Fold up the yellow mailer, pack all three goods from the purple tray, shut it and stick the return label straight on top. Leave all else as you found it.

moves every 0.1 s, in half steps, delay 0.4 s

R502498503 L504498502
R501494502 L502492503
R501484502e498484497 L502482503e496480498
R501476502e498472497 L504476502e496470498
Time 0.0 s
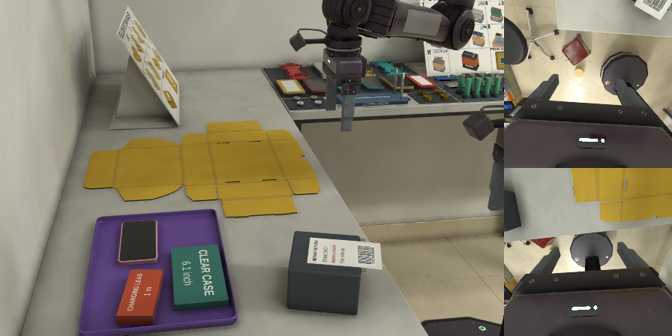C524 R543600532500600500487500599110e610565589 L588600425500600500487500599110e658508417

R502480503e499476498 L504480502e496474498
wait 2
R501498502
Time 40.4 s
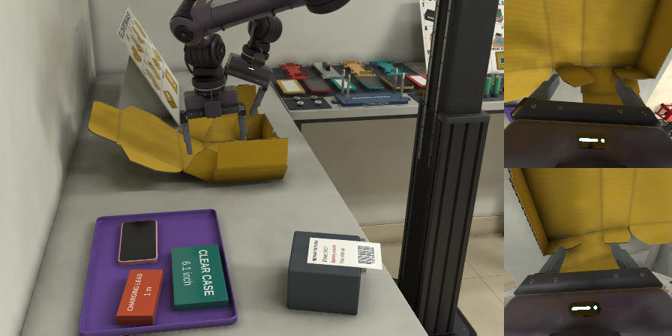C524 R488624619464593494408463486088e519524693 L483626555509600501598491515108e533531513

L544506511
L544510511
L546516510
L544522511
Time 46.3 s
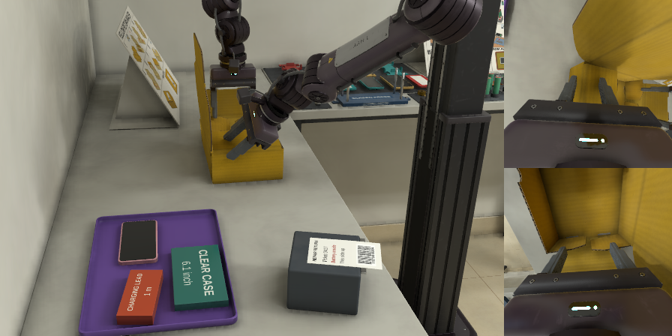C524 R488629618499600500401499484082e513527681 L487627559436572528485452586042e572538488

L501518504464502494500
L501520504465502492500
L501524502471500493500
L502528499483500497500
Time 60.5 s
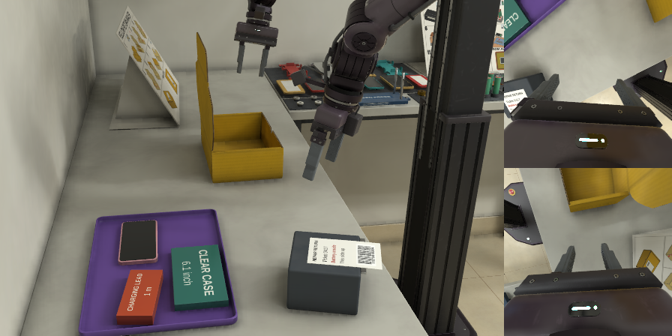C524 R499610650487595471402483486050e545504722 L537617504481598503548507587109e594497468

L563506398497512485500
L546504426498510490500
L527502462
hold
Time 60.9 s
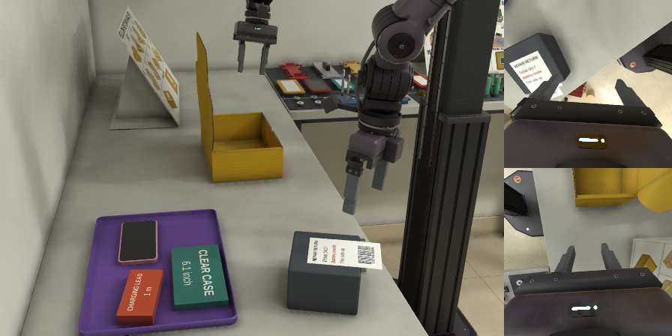C524 R499610650489595471403483482050e545504722 L553619476495600501559502581109e596486468

L501498502497500500500
hold
L501498502
hold
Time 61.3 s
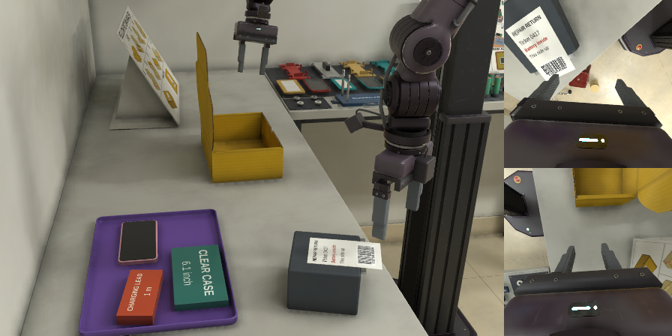C524 R499610650489595471403483482050e545504722 L559620466500600501562500578109e596485468

hold
R503498500
R504498502
hold
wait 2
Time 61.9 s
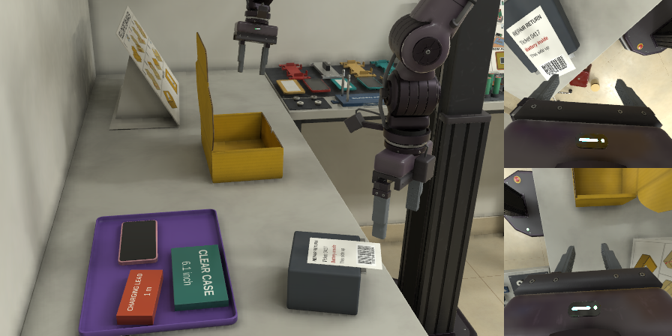C524 R499609650489595471403483482050e545504722 L559620466500600500562500578109e596485468

B499503495
B498508486
B497516474
B495523463
B494529452
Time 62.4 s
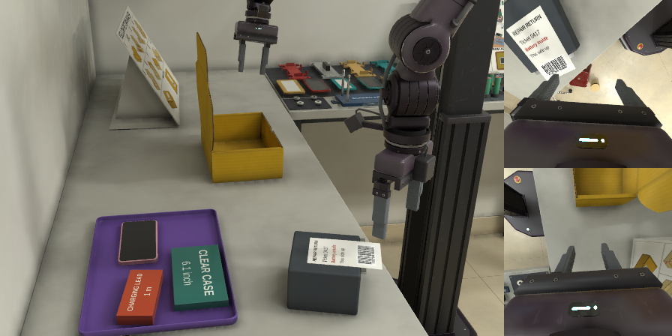C524 R500609650488595471403483482050e546504722 L559620466500600500563500578109e596485467

B494533444
B493538437
B492541431
B493544427
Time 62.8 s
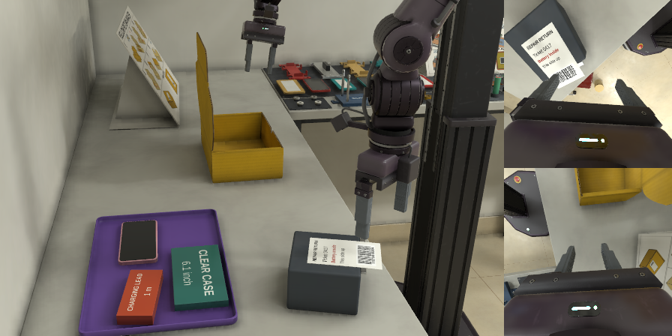C524 R507610652486595472402483491050e563504718 L549620463500600499569500572109e584485459

B493545425
B492545425
B492544426
B493542430
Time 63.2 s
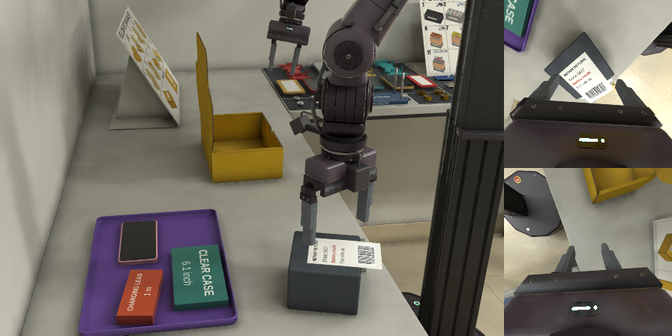C524 R525609652481595476402483511050e593504705 L527620458500600500583500556109e560485447

B493538436
B494534443
B495529451
B495523461
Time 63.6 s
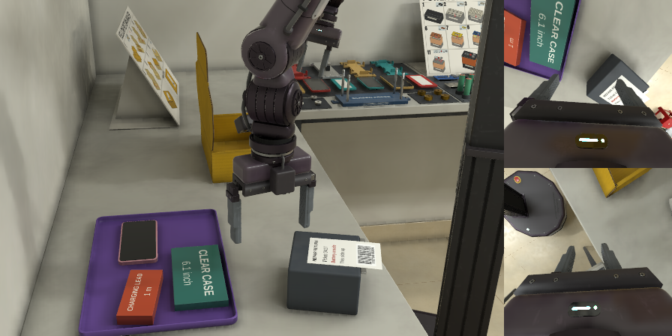C524 R543609647475595481407483533050e622504684 L502620458500600500593500536109e532485440

B496517472
B498510484
hold
hold
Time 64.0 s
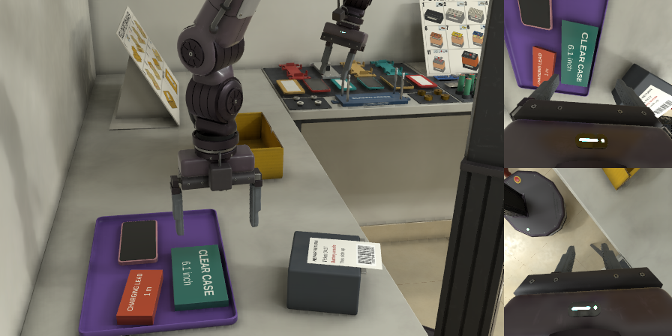C524 R556609642473595485414483549050e639504666 L483620462500600500598500520109e512485440

L500516514500500500486 B500500500
L496538525
L492564530500502500500
L491580528
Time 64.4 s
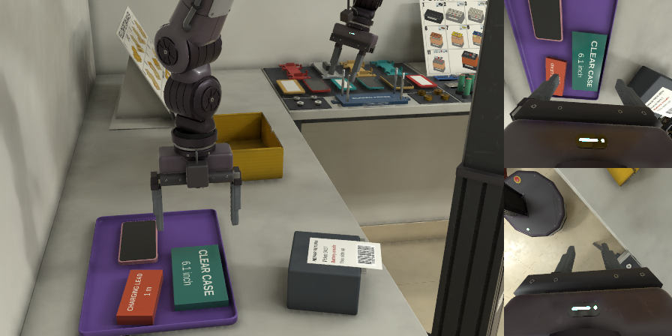C524 R559609640472595487416483552050e642504662 L479620463500600500599500516109e508485440

L495574518
L500556507
L501534502
L503518500
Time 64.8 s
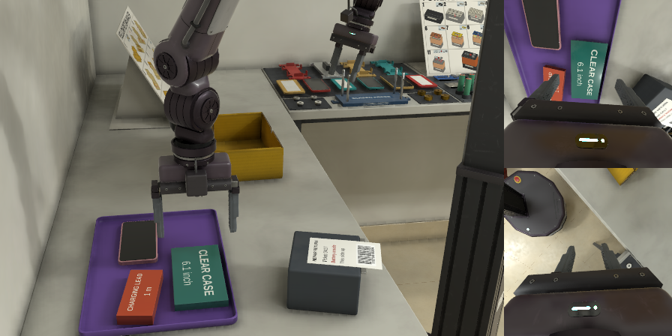C524 R559609640472595486416483552050e642504662 L477631469500600500599500515095e506500442

L502506499
L502502499
L496498498
L492498499
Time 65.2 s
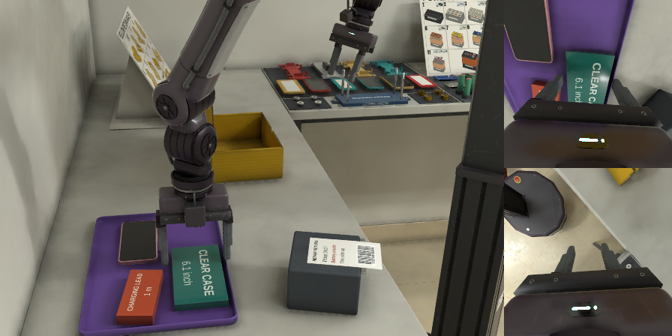C524 R559609640472595486416483552050e642504662 L476642470500600500599500515095e506509444

L490498500
L493498500
L494502499
L499504498
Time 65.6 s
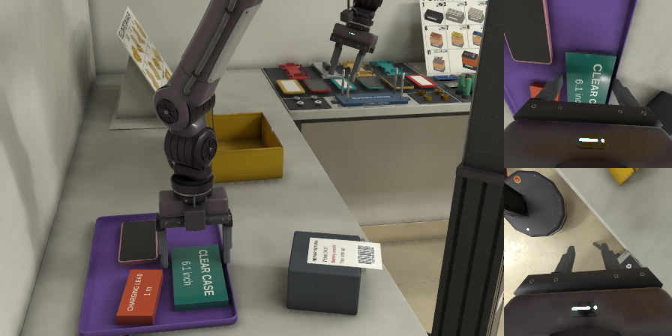C524 R559609640472595486416483552050e642504662 L476643470500600500599500515095e506509444

L500508500
L502512499
hold
hold
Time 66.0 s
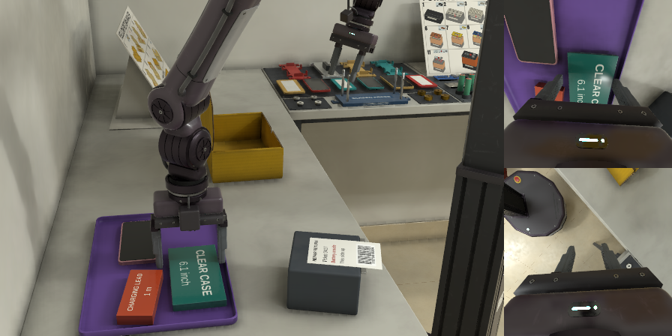C524 R559609640472595486416483552050e642504662 L474643470500600500599500515095e506510445

hold
L503498500
hold
hold
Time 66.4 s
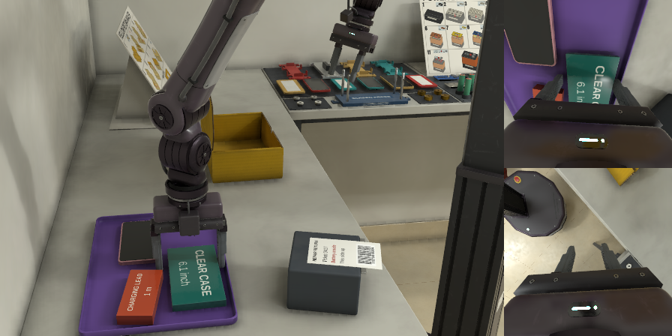C524 R559609640472595486416483552050e642504662 L474645470500600500599500515095e506512445

hold
hold
L502496499500500500473
hold
hold
L503500500
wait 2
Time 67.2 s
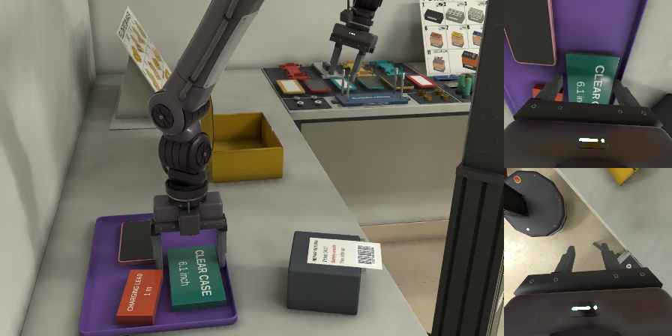C524 R559609640472595486416483552050e642504662 L474645470500600500599500515095e506512445

hold
hold
L501490502
L502470503
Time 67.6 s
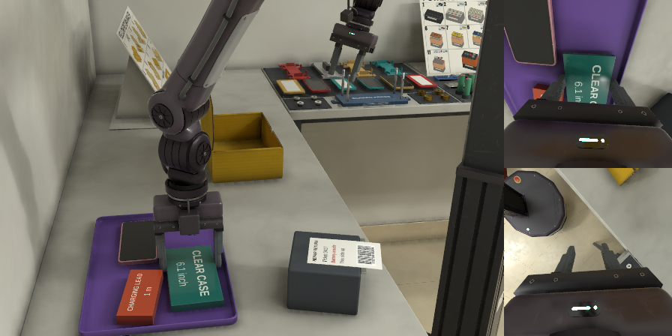C524 R559609640472595486416483552050e642504662 L474645470500600500599500515082e506512445

L513448518
L530428547
L548428579
L561440606500498500500
L570456622
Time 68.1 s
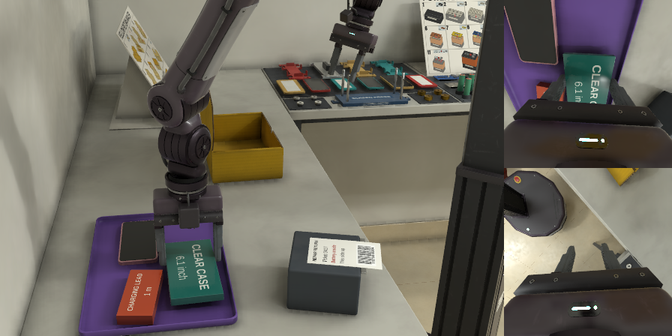C524 R559609640472595486416483552050e642504662 L475639472500600500599500515082e506506443

L575468628
L573474629500498500500
L573474629
L555478632e481598571
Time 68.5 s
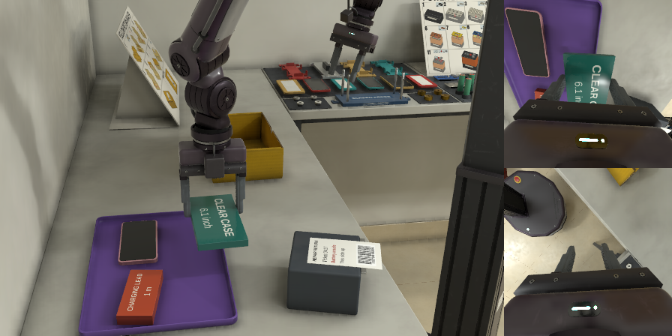C524 R559609640472595486416483552050e642504662 L487625494500600500599500516082e505503443

L527484637e475600600
L503490644e469588624
L488498647500500497500e453552642
L479502649e439510654
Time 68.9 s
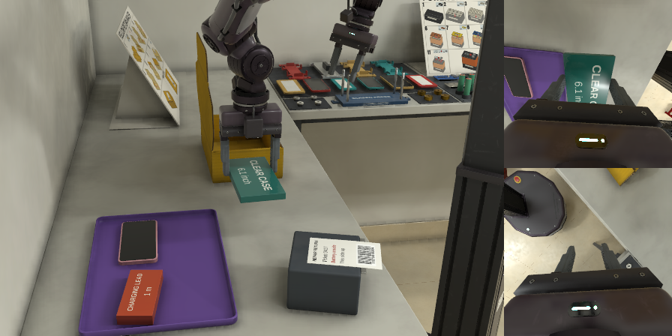C524 R559609640472595486416483552050e642504662 L502620523500600500599500517082e503521453

L477504645e444484661
L474504645501500502500e470484657
L474504645e500494651
L481504627
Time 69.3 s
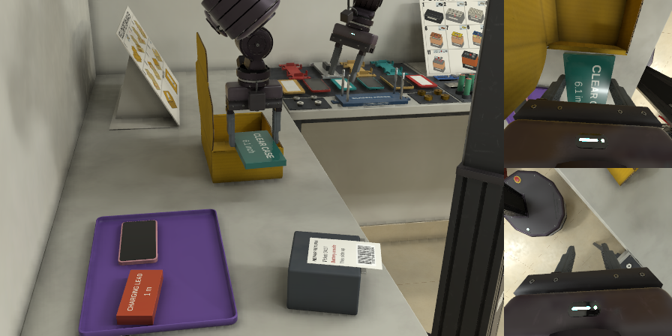C524 R559610640472595486416483552050e642504662 L500619556501600500599499517082e493533484

L487502597501500502500
L491500557
L497500519
hold
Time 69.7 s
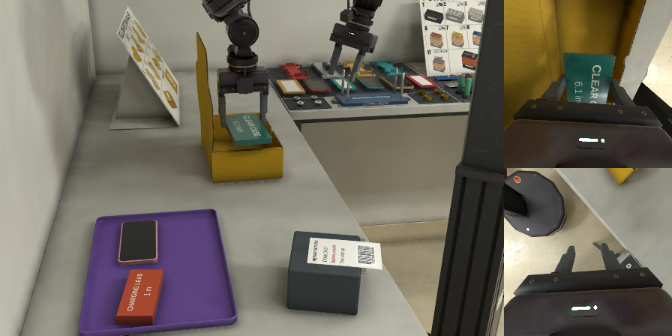C524 R559610640472595486416483552050e642504662 L494621587500600500599500517082e491531516

hold
hold
hold
L502498499
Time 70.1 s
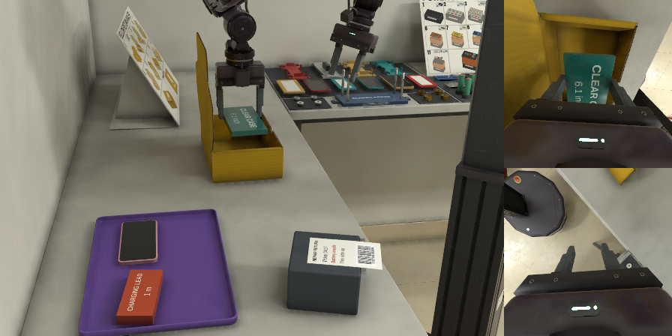C524 R559610640472595486416483552050e642504662 L493621595500600500599500517082e493530524

L500498497
L499498496
hold
hold
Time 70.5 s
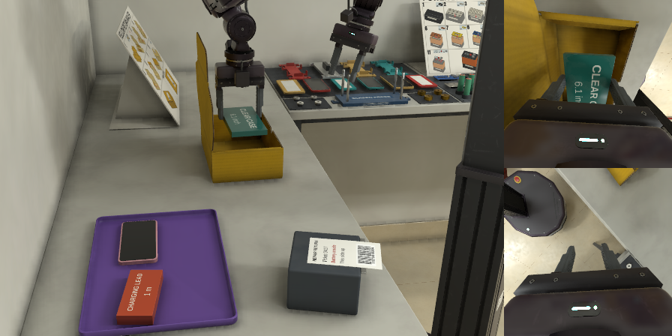C524 R559610640472595486416483552050e642504662 L493621595500600500599500517082e493530524

hold
L498518497
L495540496
L497564495
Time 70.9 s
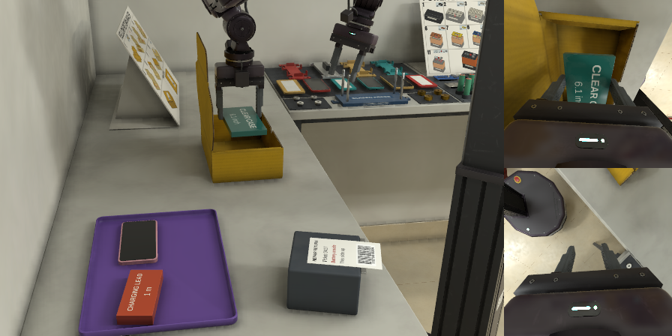C524 R559609640472595486416483552050e642504662 L493621595500600500599500517082e493530524

L497580495
L499576496
L502562496
L500542497
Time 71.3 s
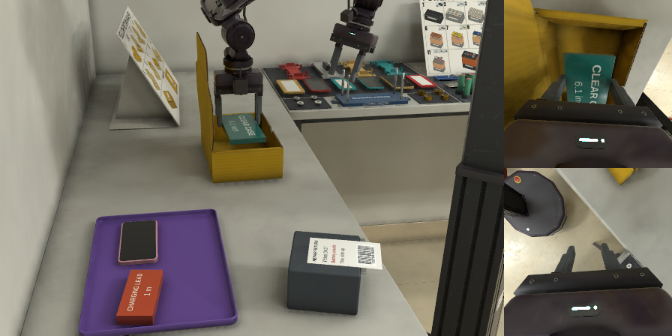C524 R559610640472595486416483552050e642504662 L492630595500600500599500517082e496533526

L500522497
L500506497
hold
hold
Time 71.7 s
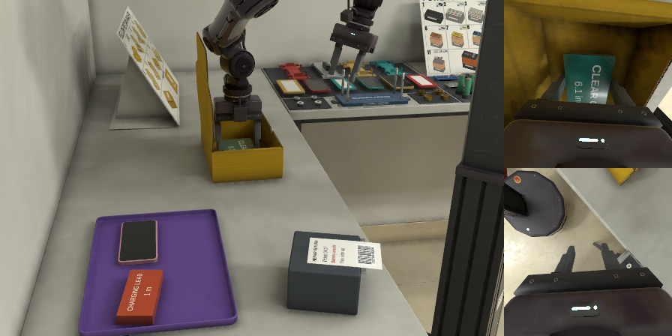C524 R559610640472595486416483552050e642504662 L492644595500600500599500517082e502537530

hold
L500498497
hold
hold
hold
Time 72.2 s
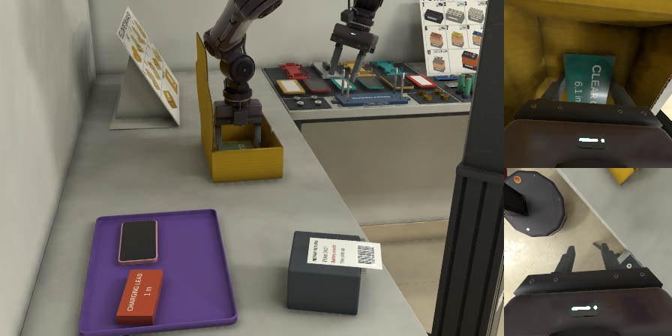C524 R559610640472595486416483552050e642504662 L492645595500600500599500517082e502537531

hold
hold
hold
hold
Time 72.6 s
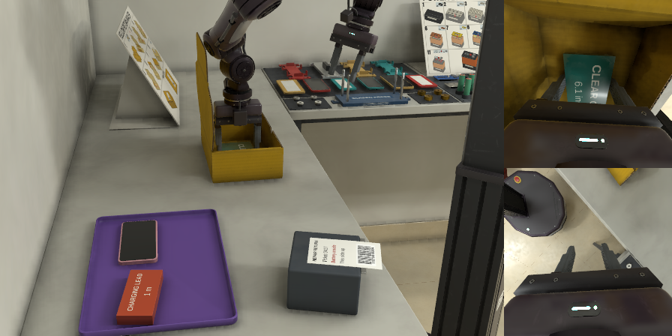C524 R559610640472595486416483552050e642504662 L492645595500600500599500517082e502537531

L500498497500500500514
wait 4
L503482493
L504456488
L502426479
L506398467
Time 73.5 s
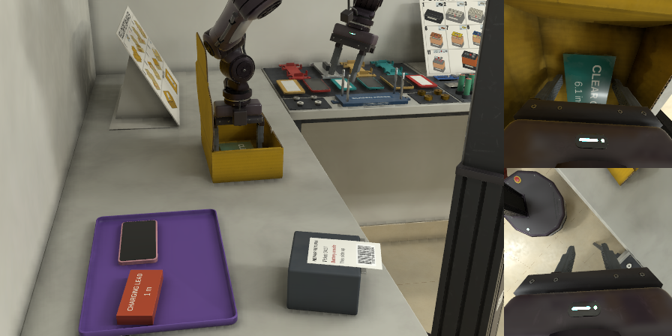C524 R559610640472595486416483552050e642504662 L492645595500600500599500517096e502537531

L512406433
L518442393
L525472361e477488370
L528486344e489480359
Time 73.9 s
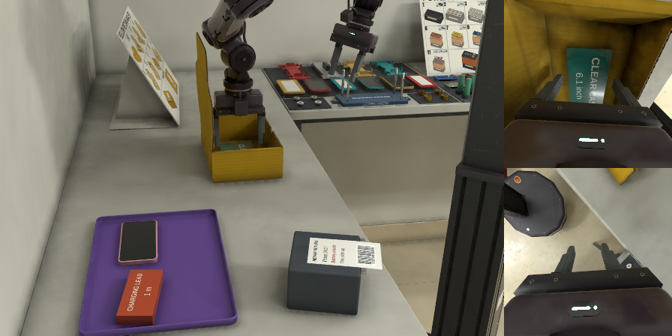C524 R559610640472595486416483552050e642504662 L492633592500600500599500517096e494534521

L529492339e503470354
L530496340e514458356
L521498344e523444365
L503500354e529432377
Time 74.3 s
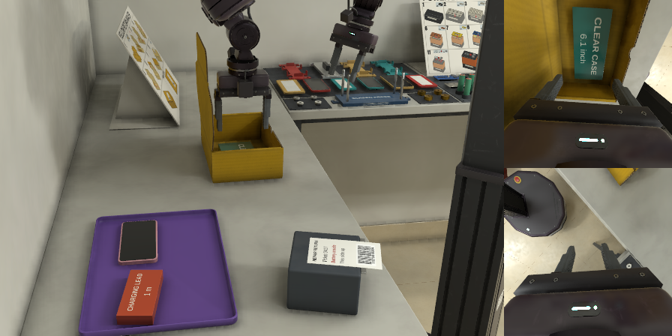C524 R559610640472595486416483552050e642504662 L496620568499600500599501517096e489530492

L463502373e529428405
L414502394
L378502409500502500500
L366500416500504500500
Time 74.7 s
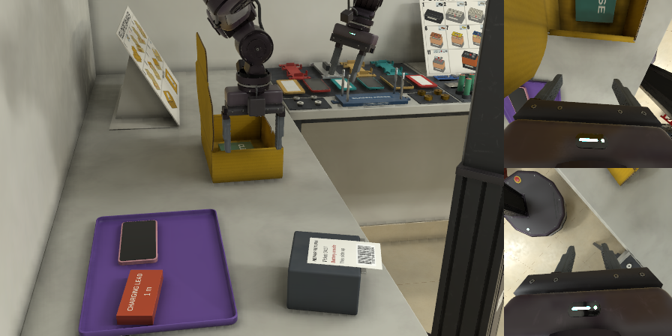C524 R559609640472595486416483552050e642504662 L501620533500600500599500517096e494518462

L366498416
L369498416500502500500
L387498428
L413498446
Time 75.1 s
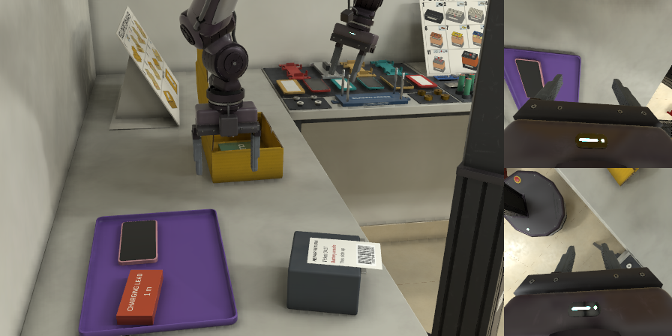C524 R559609640472595486416483552050e642504662 L480620510500600500599500516096e498507451

L448498468
L484498487
L500498500500502503500
hold
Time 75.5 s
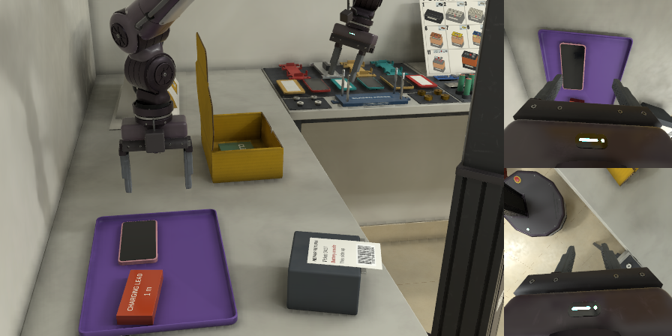C524 R559609640472595486416483552050e642504662 L453620493501600500599499514096e497507453

L504498499500500500497
L502510499
L498530501
L500556500
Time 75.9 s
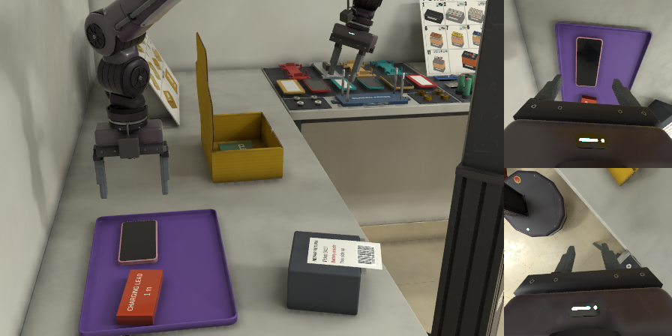C524 R559609640472595486416483552050e642504662 L448620491500600500599500513096e496507453

L501578502e486542539
L501582502
L498570501
L504552499498498501500
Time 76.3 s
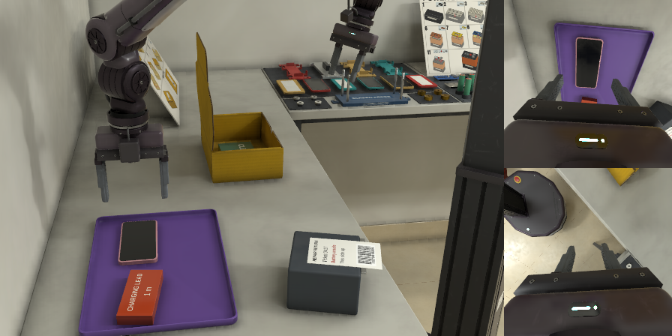C524 R559609640472595486416483552050e642504662 L448625491500600500599500514093e495511456

L503530500
L503514498
hold
hold
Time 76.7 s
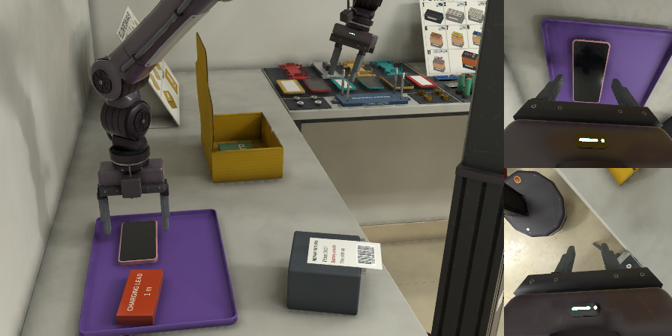C524 R559609640472595486416483552050e642504662 L448642491501600500599499514093e494520464

hold
hold
hold
L501496502
